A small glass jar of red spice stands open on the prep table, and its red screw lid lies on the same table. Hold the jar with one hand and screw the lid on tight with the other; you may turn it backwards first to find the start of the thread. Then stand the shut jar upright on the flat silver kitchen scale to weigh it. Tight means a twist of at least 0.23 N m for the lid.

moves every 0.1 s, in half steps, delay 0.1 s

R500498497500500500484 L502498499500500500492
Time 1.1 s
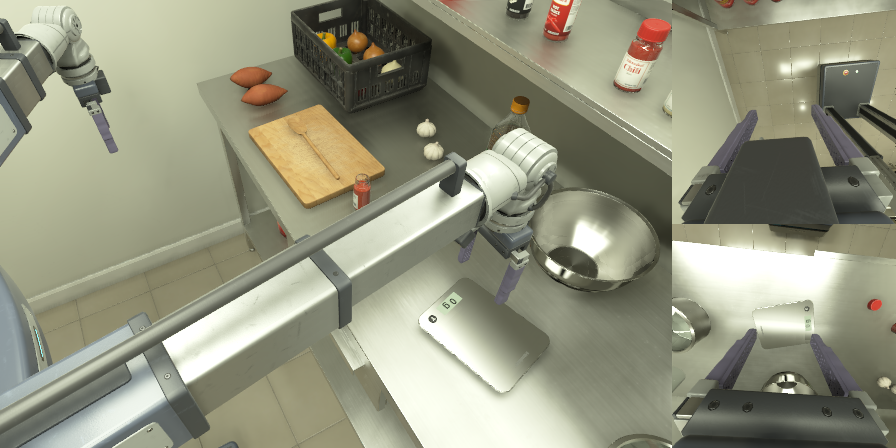C549 R556662361500600500451500587080e537600346 L376662451500600500549500413080e376600425

R494498505501504502500 L516498500500502497500
R486498517502508506500 L540498500501504492500
R476498531505514509500 L569496504500506487500
R468498543506518513500 L595496506501510483500
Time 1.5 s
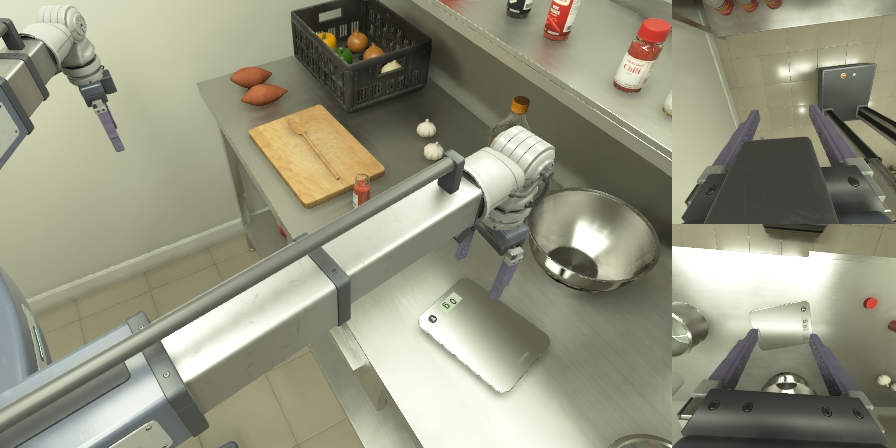C549 R554662364497600501455498589071e536600347 L382662451504600500547498412072e378600426

R464496550509522516500 L609494507501512480500
R462494551509524516500 L610492505502512477500
R461492550507524518500 L612490507502512477500
R459492551504522517500 L610488505502510477500
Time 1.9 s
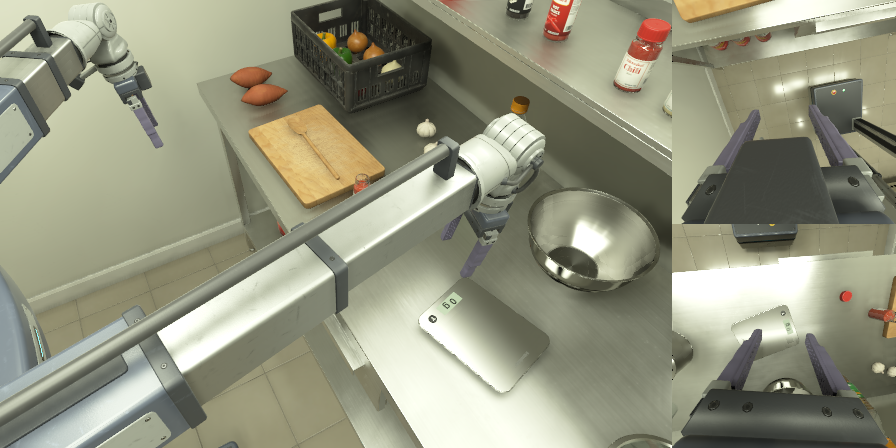C549 R547662374487599508471489595064e535600352 L404661453518598500539493408072e388600427

R462490551504522517500 L610486505502510477500
R462490551506522519500 L610484505503512476500
R461488550506522519500 L612482507503512476500
R461486550503522519500 L610480505505510478500
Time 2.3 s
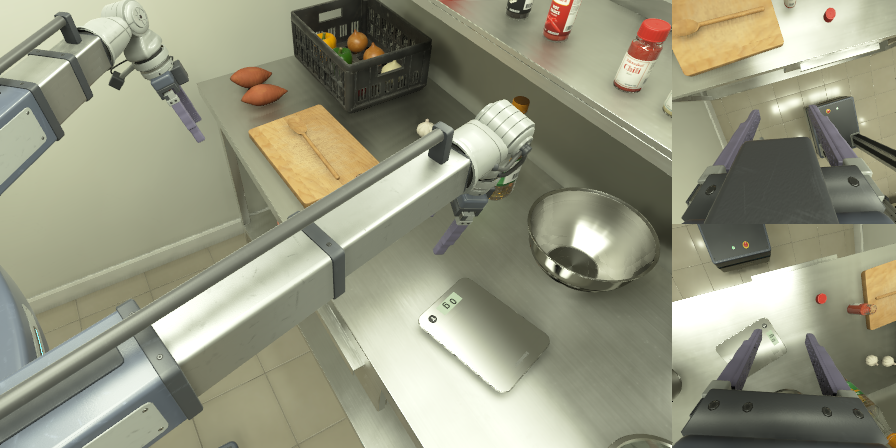C549 R537660387475596515490483598064e534600360 L430659455535594499529489405072e402600431

R462484551503522519500 L610476505505510478500
R464482550503522519500 L610476505505510478500
R464482550503522521500 L609474507506510476500
R462482551503522521500 L609472507506510476500
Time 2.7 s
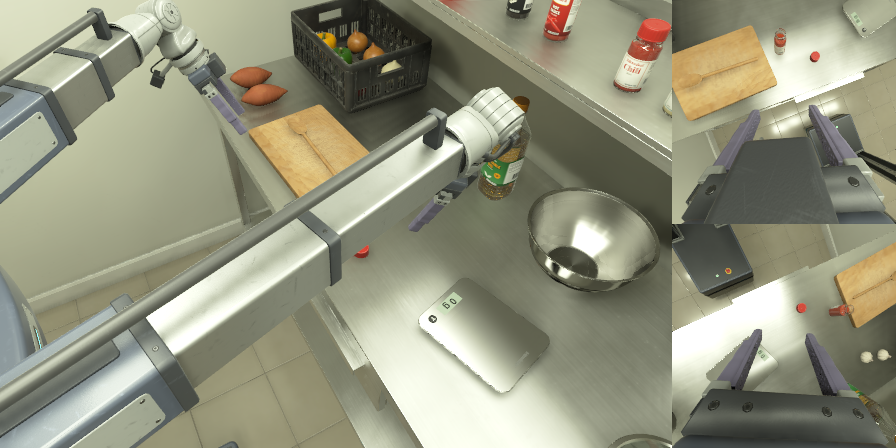C549 R530657396466592520506481598064e534599365 L451655456547588499521488403072e411599432

R464480550501522520500 L607470505506510476500
R462478548500522521500 L609468507506510476500
R464476550498520523500 L606466507507510478500
R462476551498520523500 L606464507509510477500
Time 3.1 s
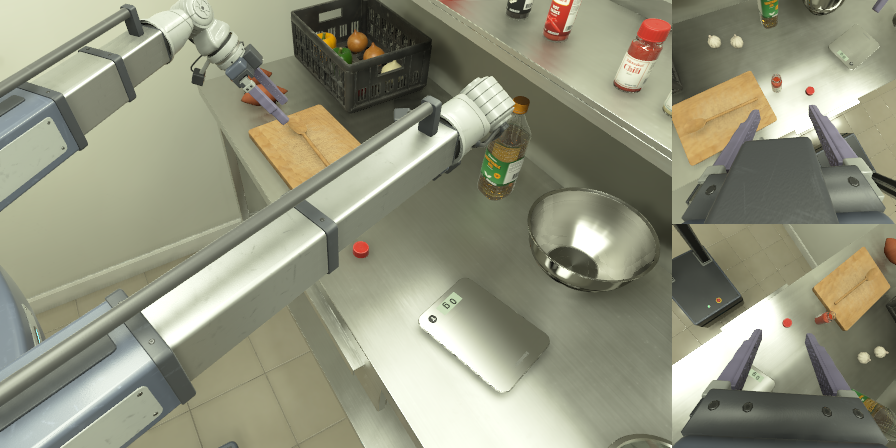C549 R523654407456586526525484596064e533600372 L474650458561580499512490401072e423600435

R464474550498520523500 L603464506509508477500
R465474548500520524500 L603462506509508477500
R465472548498520525500 L605460505509508477500
R465470551497520524500 L603458506509508477500
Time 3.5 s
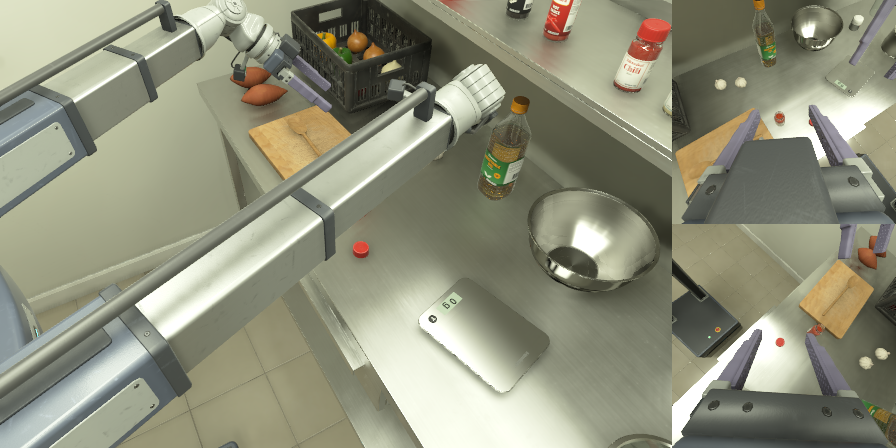C549 R514648419445577532542492590064e531600380 L499642460574567499503495400072e440600439

R471474543497516521500 L589462505507508478500
R478478530497512515500 L564468503507506483500
R486484515499506511500 L537478500505502490500
R494490505 L514488498502500496500
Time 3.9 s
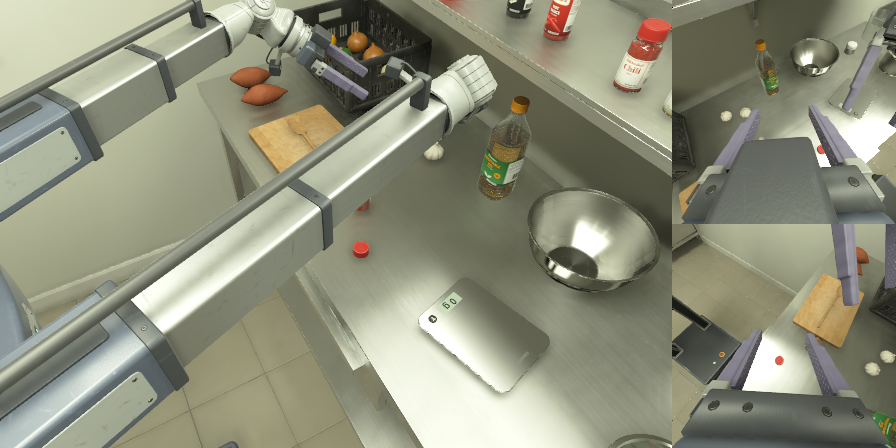C549 R509644427440571536551500586064e531599385 L513637461581559499499500400072e448599441

hold
hold
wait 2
R499498496
R498498494 L498496494
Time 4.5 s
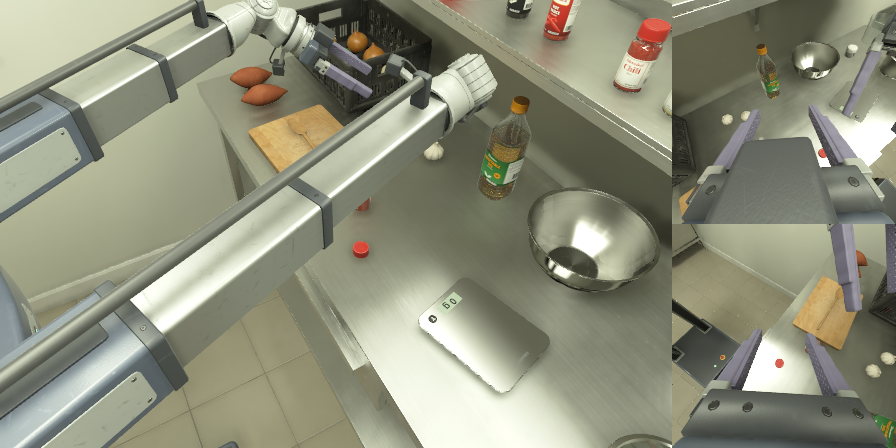C549 R509644427439571536551500586064e531599385 L514636461582558499499500400072e449599441

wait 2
L500496497500500500500
hold
R500498497
R500502497 L499502498
R500512497e499514498 L499510498e500514500
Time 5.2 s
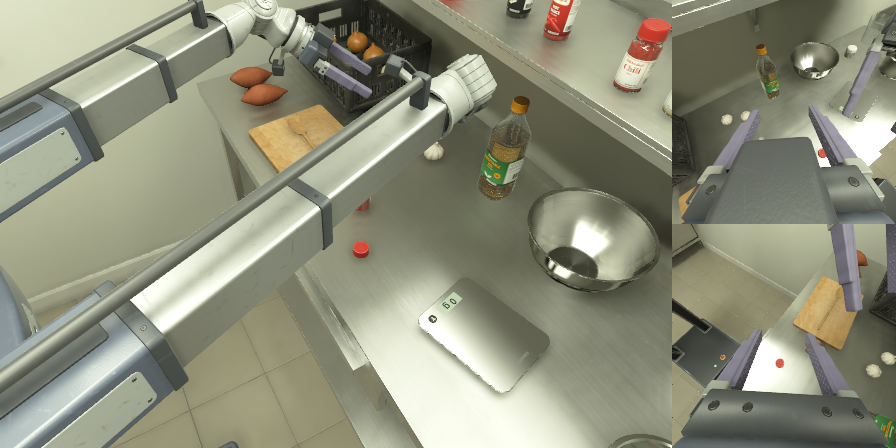C549 R509644427439571536551500586064e531599385 L514636461582557499499500400072e449599440

R500522497e499526498 L500522497e500526500
R499532498e499534498 L500532497e500534500
R499542498e497542500 L500540497e500542500
R499550498e496546501 L499548498e502546499
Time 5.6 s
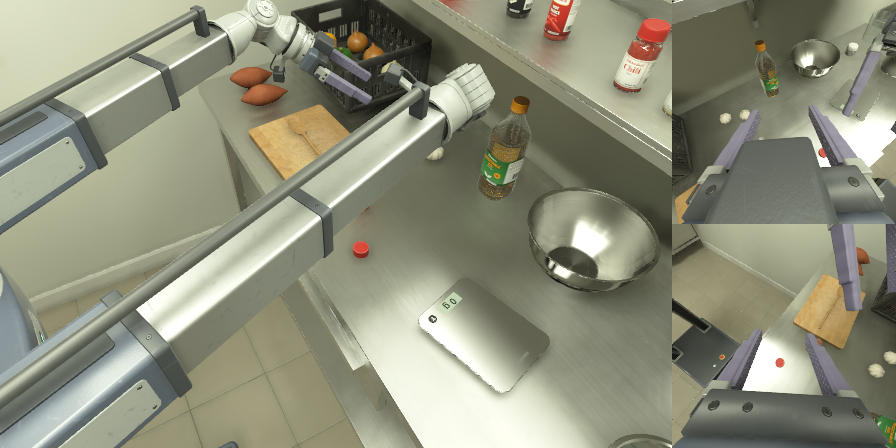C549 R509649427439571536551500586064e531604385 L514641461582558499499500400072e449604441

R500556497e493546501 L499554498e504546499
R500554497e494546500 L499554496e504546499
R500552497e496546498 L499550496e502546499
R500548497e499544498 L500548497e500544500
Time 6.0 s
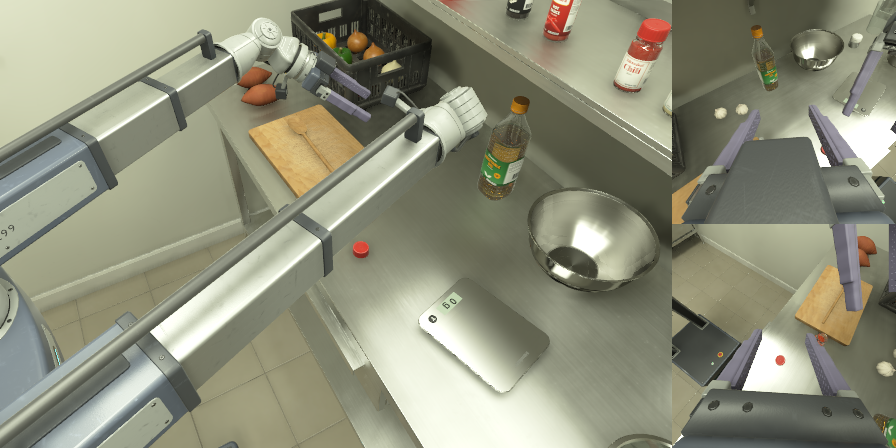C549 R509661427440572535551500586064e530617385 L514653461581559499499500400072e449617440

R497550497e496544498 L499550498e501544502
R497552497e496546498 L499550498e500546500
R499550498e497544500 L500548497e500544500
R500550497e499546498 L500546497e500546500
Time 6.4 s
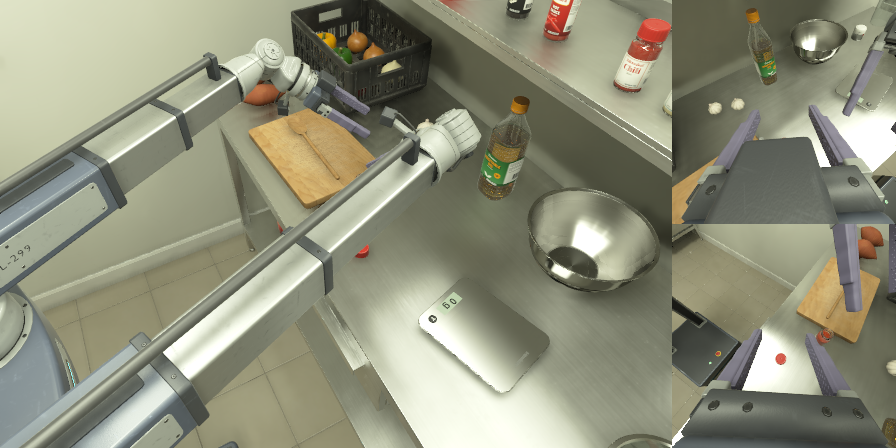C549 R509670427440572535551500586064e530624385 L514662461581559499499500400072e449624441

R500548497e499546498 L500548497e500546500
R500548497e499544498 L499548498e500544500
R500548497e499546498 L499546498e500546500
R500550497e497544500 L499548498e500544500
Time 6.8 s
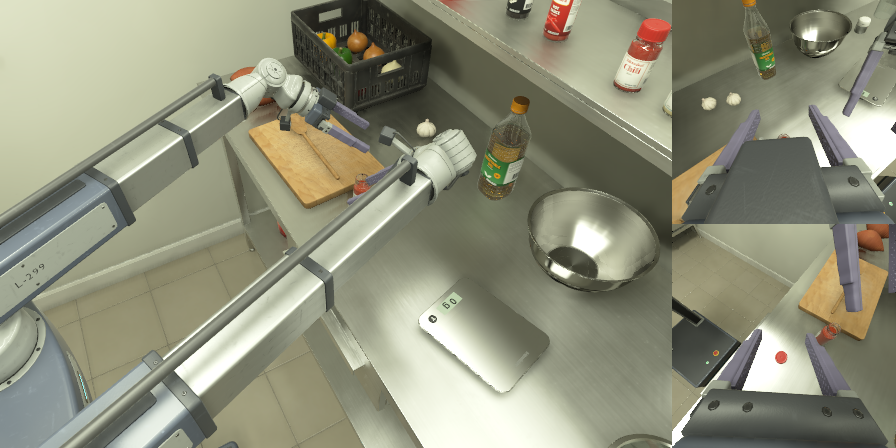C549 R509681427440572535551500586064e530637385 L514673461581559499499500400072e449637441

R500550497e497546500 L500548497e500546500
R499550498e497546500 L500548497e502546499
R499548498e497546500 L500546497e500546500
R499550498e497546500 L499548498e500546500
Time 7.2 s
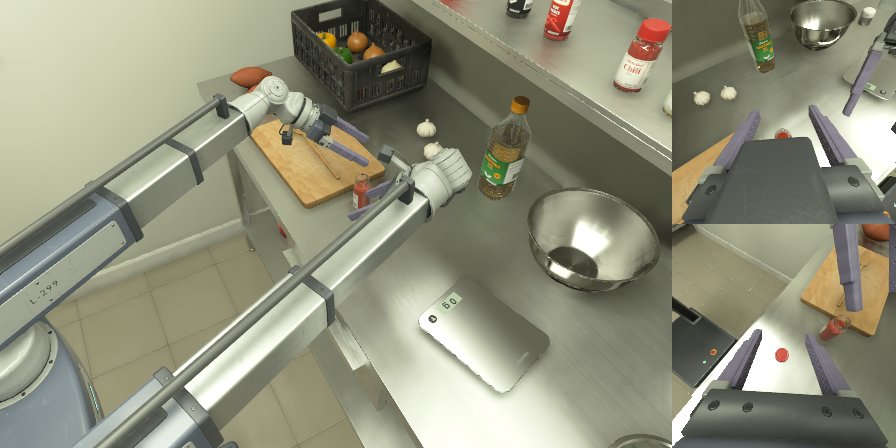C549 R509691427440572535551500586064e530647385 L514683461581559499499500400072e449647441

R500548497e499546498 L497548497e500546500
R500550497e499546498 L497548497e500546500
R500546497e499544498 L500544497e500544500
R499540498e502546496 L500538497e497546500
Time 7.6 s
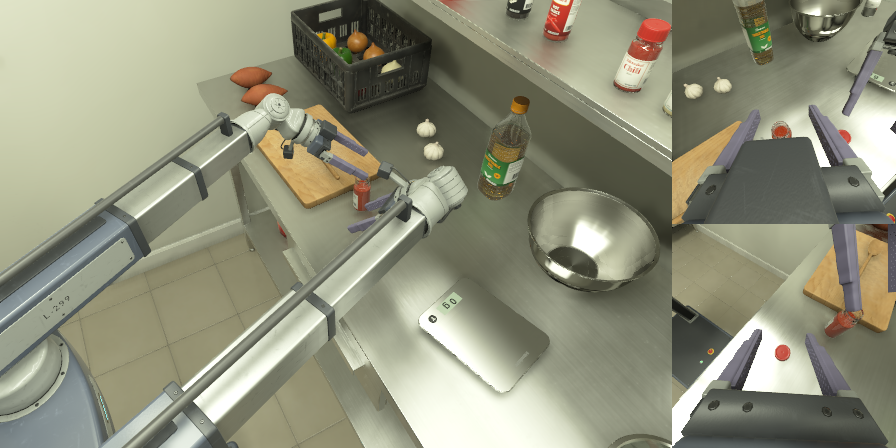C549 R509699427440572535551500586064e530654385 L513691461581559499499500400072e449654440

R500530497e503538497 L500528497e497538500
R500518497e500522497 L499516498e497522500
hold
R499498498
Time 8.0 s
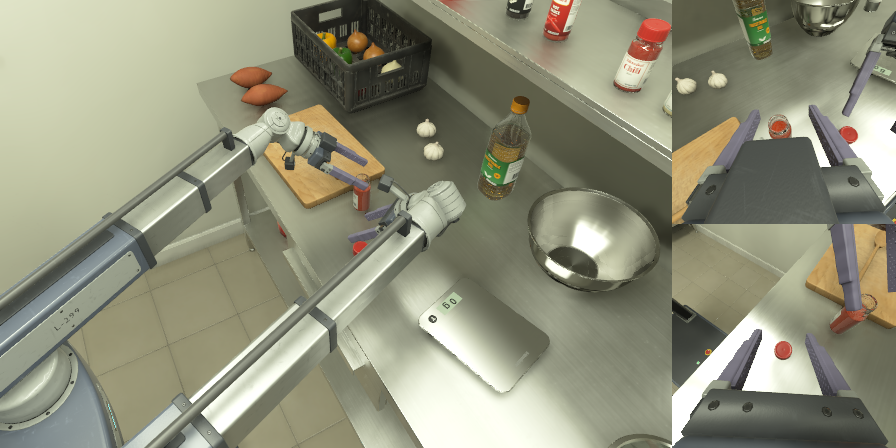C549 R509706427439571536551500586064e531662385 L514698461582557499499500400072e449662440

hold
hold
R500498503 L499498508
R500498506 L499498517
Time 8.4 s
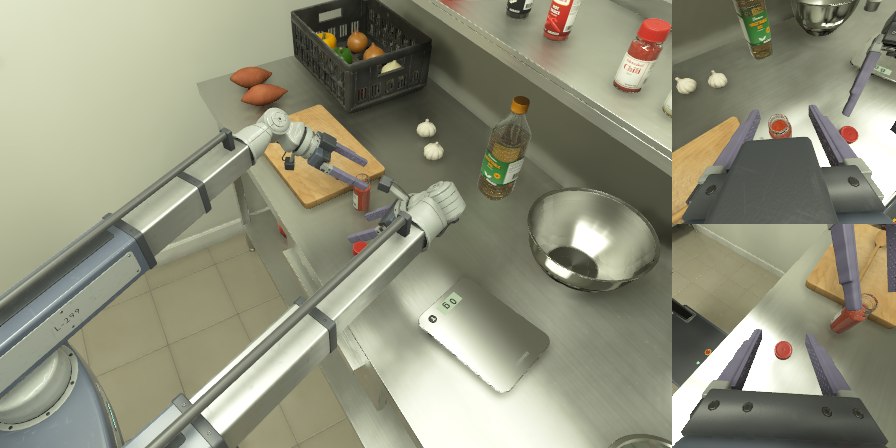C549 R509706427439571536551500586064e531662385 L513698461582557499499500400072e449662441

L499498514
L498496504
hold
hold
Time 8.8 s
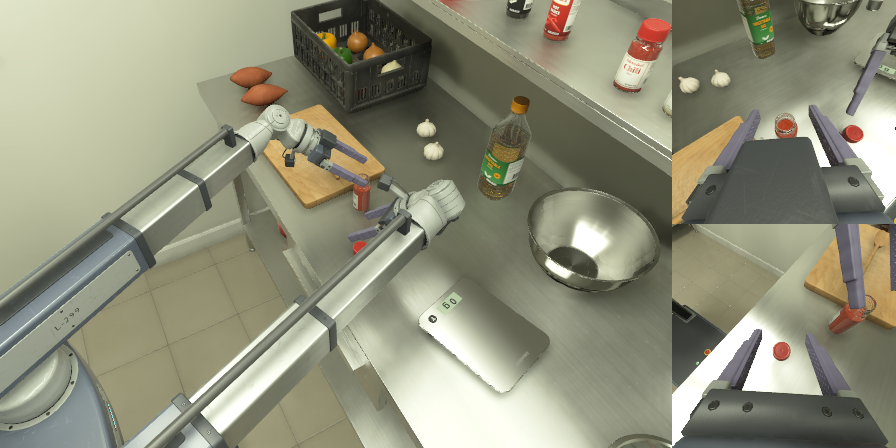C549 R509706428439571536551500586064e531662386 L513698464582558499499500400072e449662443

L499498498
R499508498e499510498 L499506498e500510500
R499524498e499526498 L500522497e499526498
R499540498e497540500 L500540497e502540499
R500552497e496546501 L500550497e503546500
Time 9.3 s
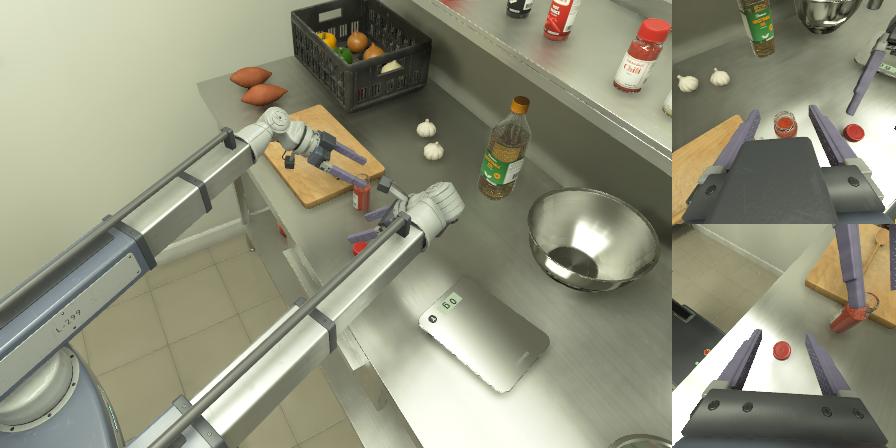C549 R509710428439571536551500586064e531667386 L513702464582557499499500400072e449667443

R500558497e493546501 L499556498e506546500
R499554498e496546501 L499552498e503546500
R499548498e499546498 L500548497e500546500
R500540497e503546497 L500538497e497546500
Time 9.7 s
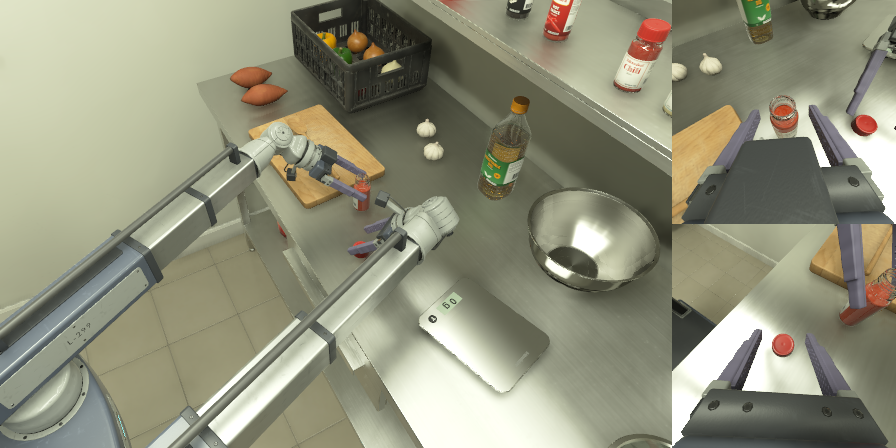C549 R509721428440572535551500586064e530677386 L513713464581559499499500400072e449677443

R500524497e505534496 L500522497e496534498
L499506498
L499496498
hold
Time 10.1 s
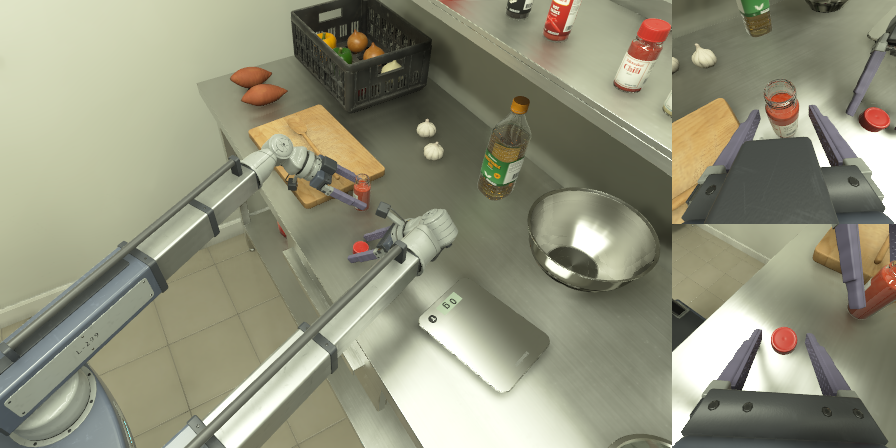C549 R509726428439571536551500586064e531681386 L513717464582557499499500400072e449681443

hold
hold
R500498500 L502496499
R500498500500500500460 L503496500500500500465
R500498500500500500460
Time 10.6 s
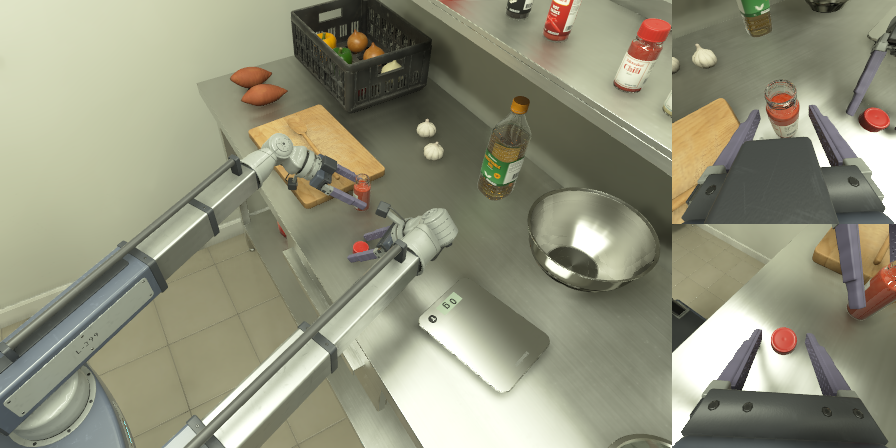C549 R509725428439571536551500586064e531681386 L514717464582557499499500400072e449681443

R499498498500500500460
R499498498500500500460
R499498498500500500460
R500498497502500499460
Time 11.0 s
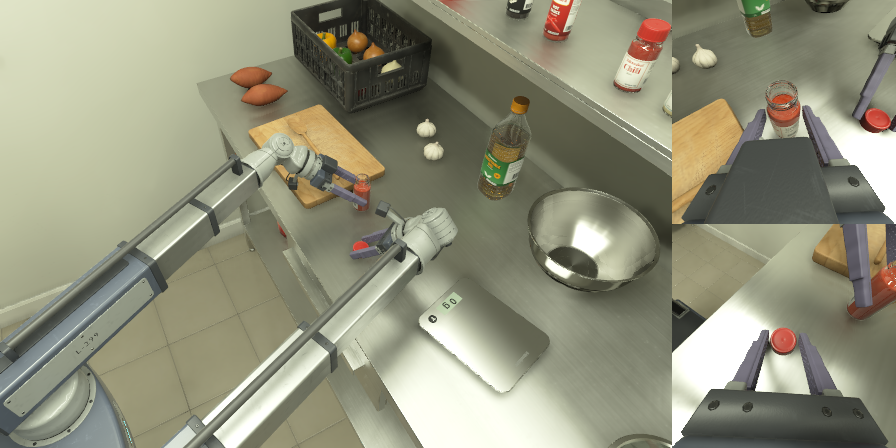C549 R509725428439571536551501586039e531681386 L514717464582557499499500400049e449681443

R500496497502500499490 L500498497
R500498497500500500490
R499498498500500500490
L500498497500500500494
hold
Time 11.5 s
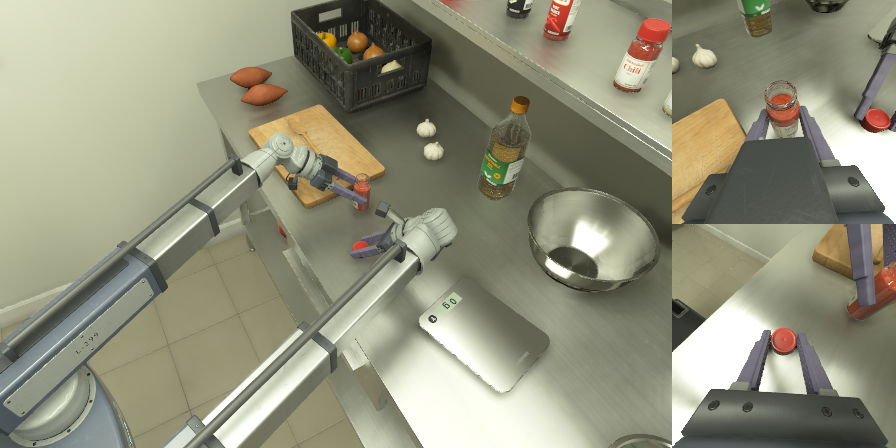C549 R509725428439571536551500586038e530681386 L514717464582558499499500400042e449681443

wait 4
R500494497 L499494498
R500484497e502488499 L499484498e500488500
R500470497e502474499 L500470497e500474500
R499456498e502462499 L500454497e500462500
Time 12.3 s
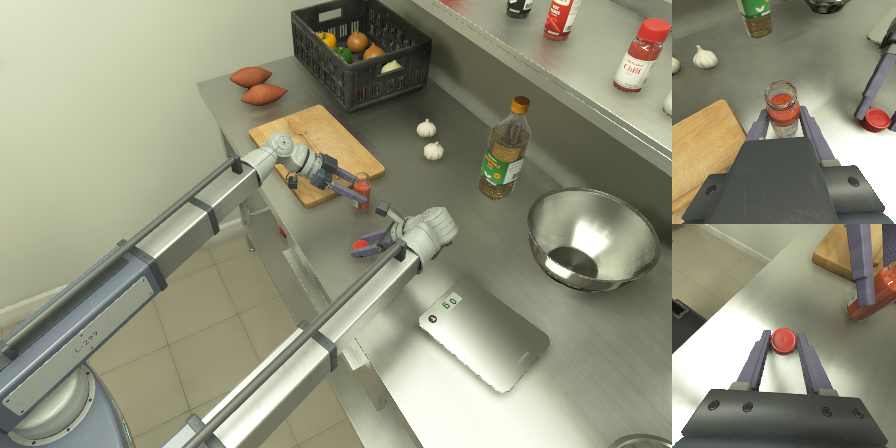C549 R509724428439571536551500586038e530680386 L514716464582558499499500400042e449680443

R499444498e504456499 L499442498e497456500
R499436498e506454498 L499436498e494454500
R500440497e506454498 L499438498e494454500
R500442497e503454497 L499442498e497454500
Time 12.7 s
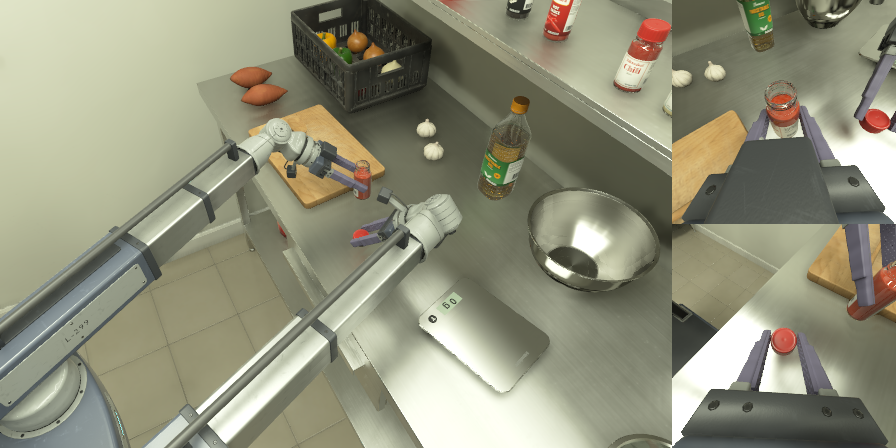C549 R509713428438569537551500586038e531671386 L514705464583556499499500400042e449671443

R499444498e502456499 L499444498e497456500
R499444498e502454499 L500444497501500504500e499454498
R499446498e500454500 L500446497e500454500
R499446498e500456500 L500446497e500456500
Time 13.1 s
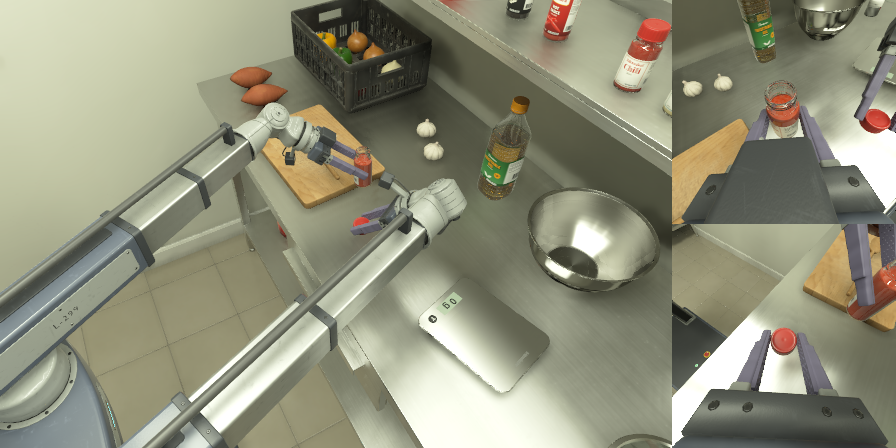C549 R509703428438569537551500586038e531661386 L514695464583556499499500400042e448661443

R499444498e500454500 L499444498e498454501
R500450497e500454500 L499450498e500454500
R500462497e496458501 L499462498e503458500
R499476498e496476501 L500476497e504476499
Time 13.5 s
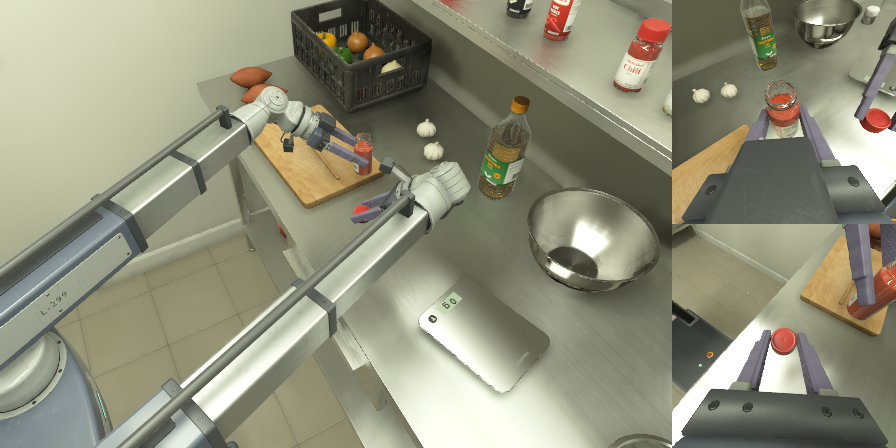C549 R509693428439570536551500586038e531649386 L514685464582557499499500400042e449649443

R499490498
hold
hold
hold
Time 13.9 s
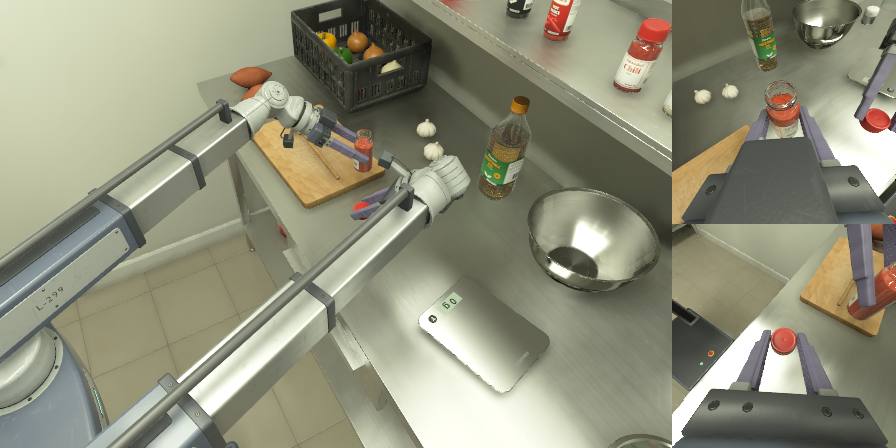C549 R509692428439571536551500586038e530648386 L514684464582557499499500400042e449648443

R505494488501500502500 L503500482498508501500
R514492477503500503500 L507502465498518504500
R522488465504500505500 L512506447498528504500
R527486458507498505500 L515508434498534507500
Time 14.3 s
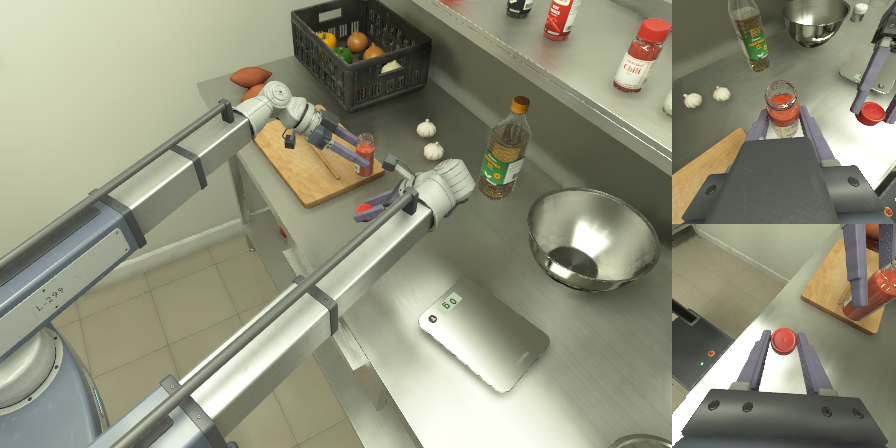C549 R511691425438570537551500586038e532648384 L515685460580559492490499400042e450648443

R529484454508498506500 L515510429498536507500
R529484454507498505500 L514510430499536508500
R530486455507498505500 L515510432499538508500
R529486457507498505500 L515510432499538508500
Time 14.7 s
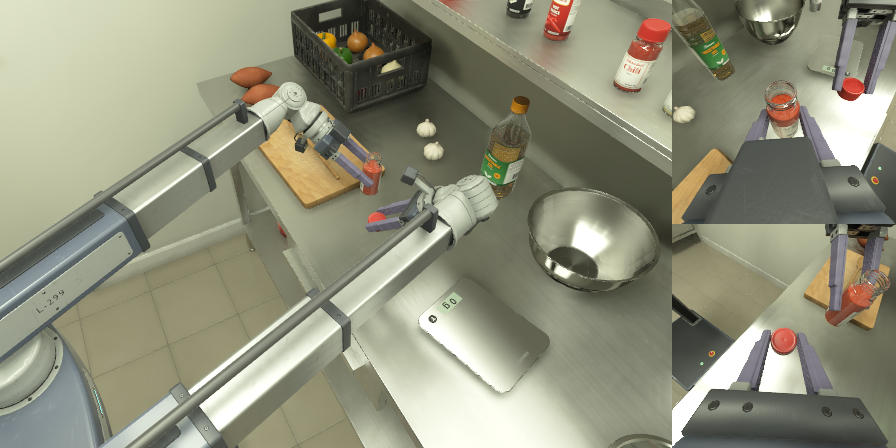C549 R518689415435565539550497587038e540648373 L519688444570564469462496408042e460648443

R530484455507498505500 L515510432499538508500
R527484455505498506500 L514510430501536507500
R529484454507498505500 L514508430502536509500
R527484455507498505500 L514510430504538507500
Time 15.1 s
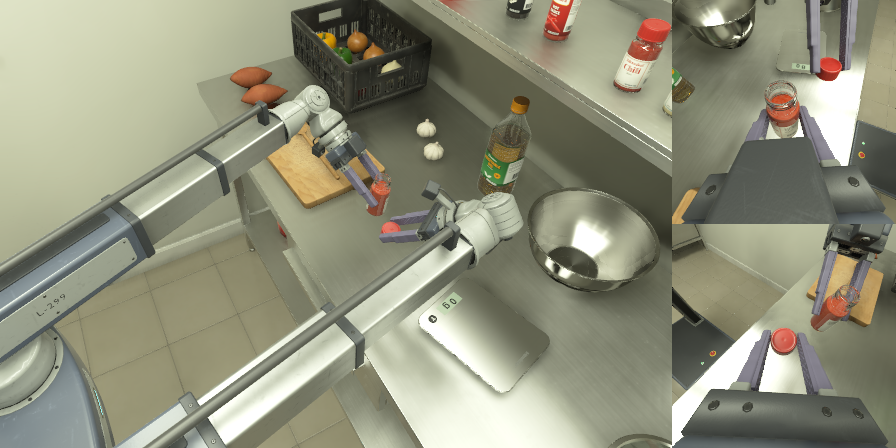C549 R524686406432561542549495587038e547648364 L522690429555568452439494421042e471648440

R529482457507498505500 L514508433504538507500
R527484458508498506500 L514510433504536507500
R526484459508498506500 L514508433504536507500
R524484461507498505500 L512508434504536507500
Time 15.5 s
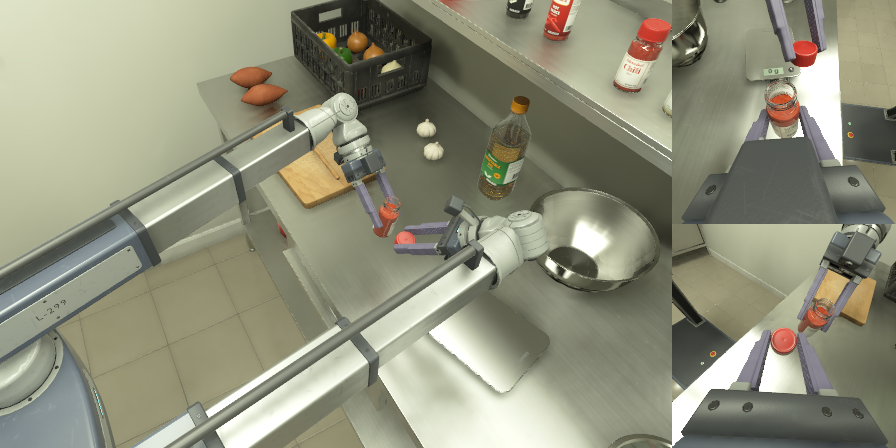C549 R530683398430556544548492587038e553648357 L525693417539571442422492437042e481648436

R523482462507496505500 L512506434505538506500
R522484465508496503500 L513508436505538506500
R516484470508494503500 L513508439505536506500
R506484482508492503500 L510506444505534506500
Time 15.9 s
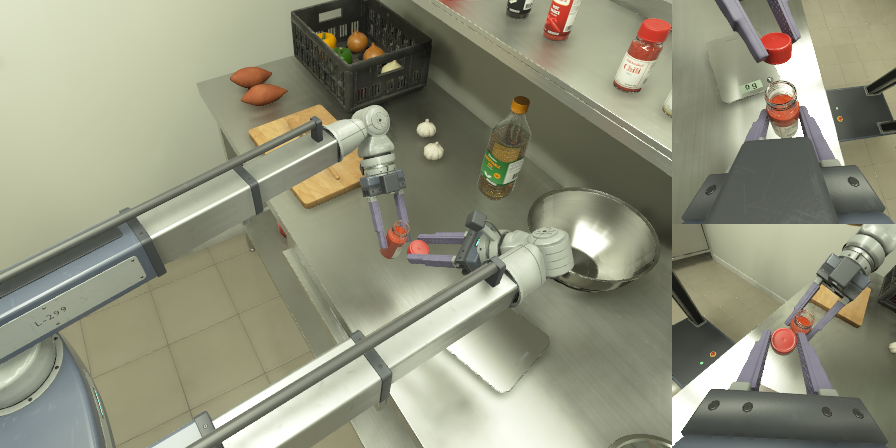C549 R535680390427551545546488588038e560648349 L528695402517576437408490463042e498648426

R490486503507490502500 L504504462505528506500
R476490524507488502500 L501502483502518506500
R472492529506490500500 L499498496501510504500
R478494524503492500500 L497498500500506503500
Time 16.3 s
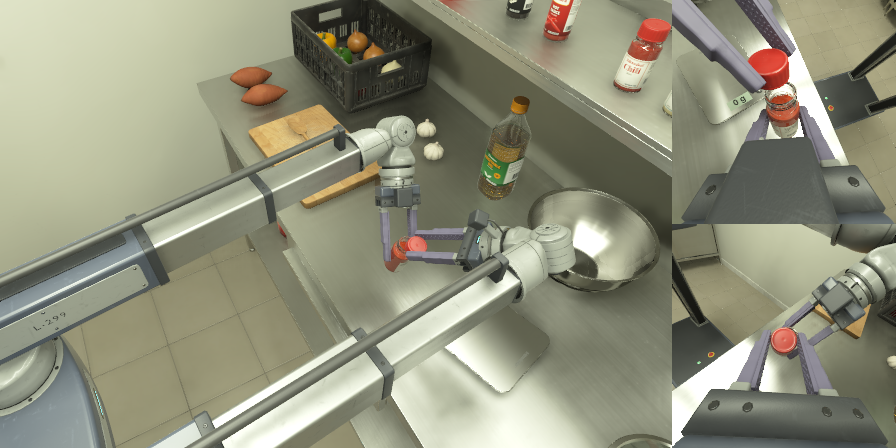C549 R532678393423549542539485591038e560648352 L529696397505577437404487477042e505648422

R486496512
L499496498500502500500
hold
hold
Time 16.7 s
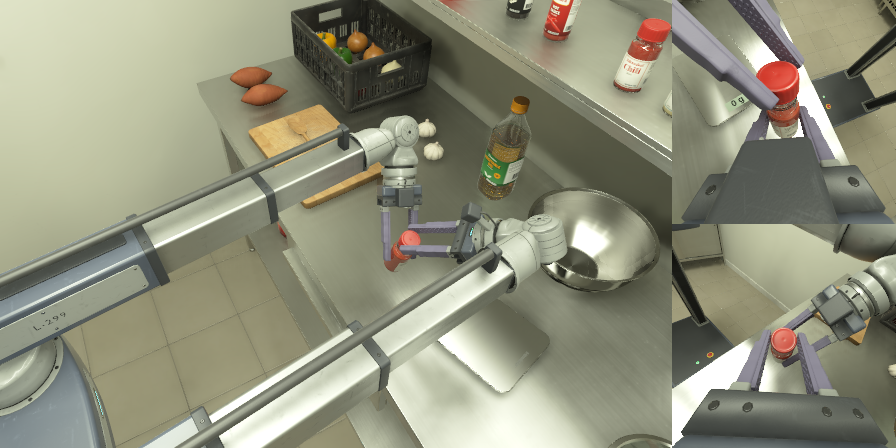C549 R530678395422548540537484592038e559648356 L529696397502577437403486479042e507648422

hold
hold
R498498501502500499500 L497498500
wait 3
R497498500 L499496498499500498500
R497500500499500498500 L499494498
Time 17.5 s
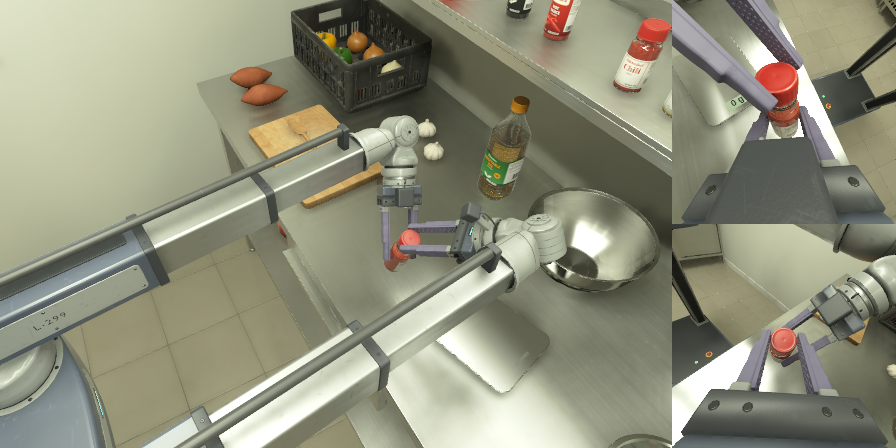C549 R530678396422549540537484591038e558648356 L529696397502577437403486479042e507648422

R496504501496500498500 L500492497497500497500
R496506501496500498500 L500492497496500498500
R496506501497500497500 L500492497496500498500
R494508502496500495500 L499490496495500497500
